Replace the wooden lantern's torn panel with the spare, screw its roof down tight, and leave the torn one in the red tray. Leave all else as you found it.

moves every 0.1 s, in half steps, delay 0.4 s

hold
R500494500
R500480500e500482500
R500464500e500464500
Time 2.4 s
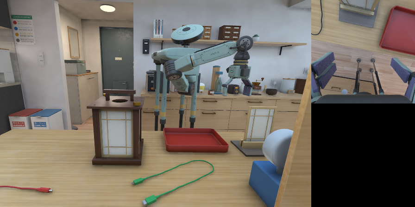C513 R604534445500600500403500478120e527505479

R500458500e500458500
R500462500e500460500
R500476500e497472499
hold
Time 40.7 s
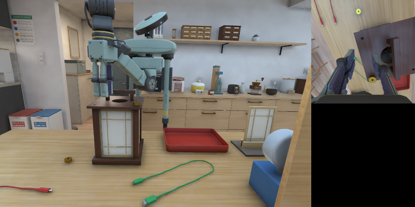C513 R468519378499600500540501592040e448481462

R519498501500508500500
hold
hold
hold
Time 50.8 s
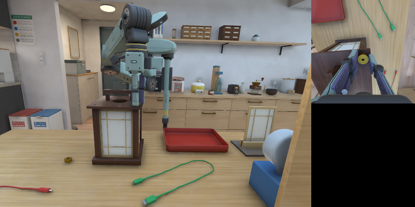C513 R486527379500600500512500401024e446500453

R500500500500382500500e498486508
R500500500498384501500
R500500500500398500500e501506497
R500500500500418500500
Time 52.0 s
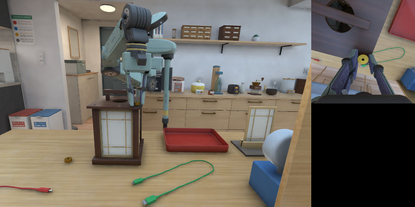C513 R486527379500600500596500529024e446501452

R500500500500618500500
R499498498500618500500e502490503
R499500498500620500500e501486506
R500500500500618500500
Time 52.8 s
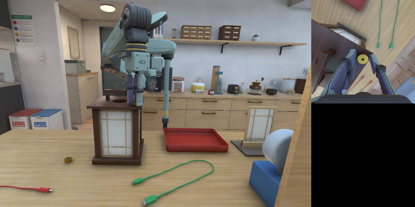C513 R486527379500600500529500404032e447497454

R500498500500620500500e504484507
R500500500500618500500
R498500501500618500500e501484506
R500500500500622500500
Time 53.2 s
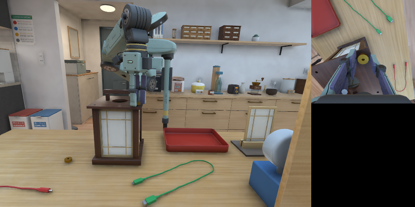C513 R486527379499600500444500417032e447494455

R500500500500618500500e504482507
R500500500500618500500
R501500502500618500500
R500500500500618500500
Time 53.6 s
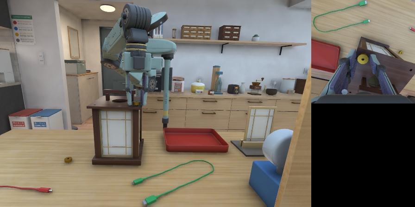C513 R486527379500600500400500492032e447491456

R500500500500620500500
R500498500500620500500e496508498
R500500500500620500500
R500502500499618498500
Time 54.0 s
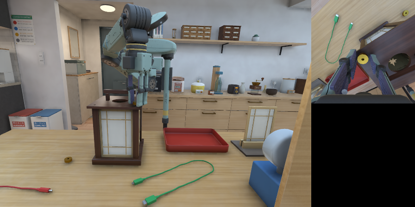C513 R486527379500600501431499572032e448488457

R500500500500602500500
R501498502500578500486e506486506
R502500499500516500500
R500500500500450500500
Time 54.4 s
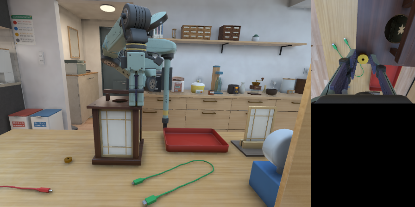C513 R486527379500600500513500599032e447488457

R500500500500406500500e495512496
R500500500500390500500
R500500500500382500493e496516493
R500500500500378500504
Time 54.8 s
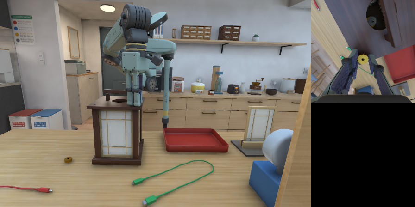C513 R486527379500600500527500596024e448488458

R500500500500382500500e497514495
R500500500500382500500
R500500500500382500500e499514494
R500500500500378500500
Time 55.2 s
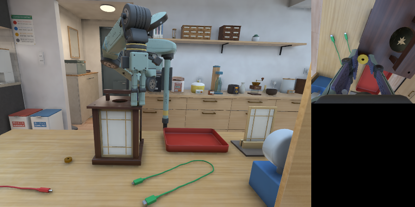C513 R486527379500600500445500583024e447491456

R500500500500380500500e499512494
R500500500500380500500
R500500500500380500500e499512494
R500500500500382500500
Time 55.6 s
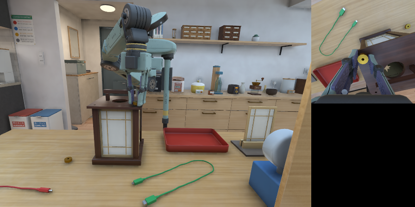C513 R486527379500600500400500509024e447495455

R500500500500380500500e501508495
R500500500500378500500
R500500500500380500500e500508496
R500500500500384500500
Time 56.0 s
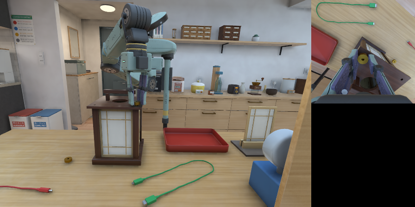C513 R486527379500600500430500429024e446498453

R500500500500382500500e499508498
R500500500500380500500
R500500500498382501500e500508496
R500500500498382501500e497490506
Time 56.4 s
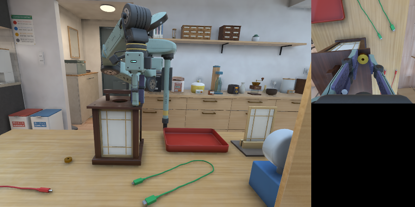C513 R486527379500600500512500401024e446500453

R500500500500382500500e500486507
R500500500500382500500
R500500500500398500500e499506498
R500500500500422500510
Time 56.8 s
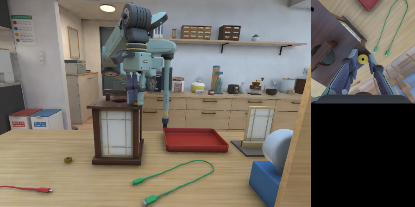C513 R486526379500600500585500447024e446500452

R500500500500484500509
R500500500500550500500e499496503
R500500500500592500500
R500500500500612500500e500488504
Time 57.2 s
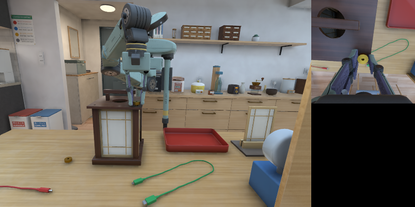C513 R486526379500600500598500520026e446500452

R500500500500618500500
R499498498500620500500e501488506
R500500500500620500500
R500500500500618500500e500488504
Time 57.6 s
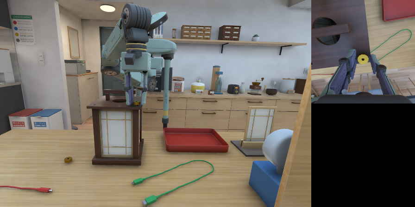C513 R486527379500600500593500464033e446499453

R498500501500618500500
R498500501500622500500e501484506
R500500500500620500500
R500500500500618500500e503486505
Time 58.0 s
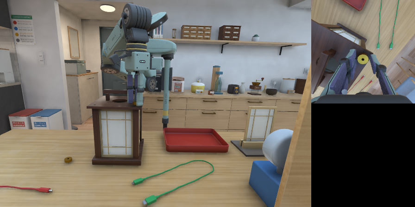C513 R486527379500600500530500405033e447497454

R500500500500618500500
R500500500500618500500e504484507
R500500500500618500500
R498498501500618500500e502482508
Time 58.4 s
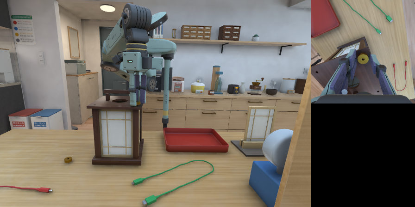C513 R486527379499600500444500417033e447494455

R500500500500618500500
R500500500499620498500e504480507
R500500500499618498500
R500500500500618500500e500500500
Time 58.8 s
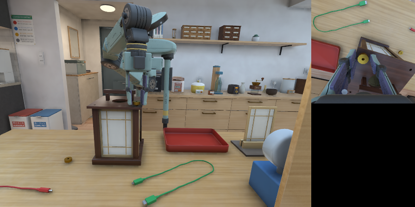C513 R486527379499600500400499491033e448491456

R501500502500618500500
R500500500500618500500e497506499
R500498500500620500500
R502500499500614500500
